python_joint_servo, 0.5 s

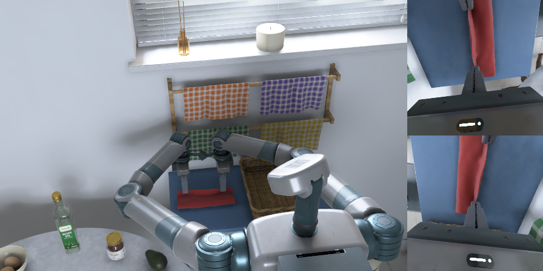R joints 83 -10 -83 51 79 -92 -29, 684 146 46, 0 0 -100, 100 -1 0, 2. L joints 77 41 -74 83 79 -96 -50, 690 309 51, 0 0 -100, -100 0 0, 2. Torso joints 616. Base. Camera -752 311 1364, 81 -5 -58, -10 -99 -5
right.servo_j([1.444, -0.176, -1.447, 0.890, 1.376, -1.599, -0.509])
right.gripper.move(0.002)
left.servo_j([1.344, 0.719, -1.290, 1.450, 1.381, -1.673, -0.878])
left.gripper.move(0.002)
torso.move(0.616)
base.move(0.000, 0.000, 0.000)

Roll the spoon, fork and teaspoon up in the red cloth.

right.servo_j([1.427, -0.199, -1.455, 0.817, 1.361, -1.571, -0.557])
right.gripper.move(0.005)
left.servo_j([1.340, 0.699, -1.326, 1.399, 1.374, -1.626, -0.903])
left.gripper.move(0.000)
base.move(0.000, 0.000, 0.001)
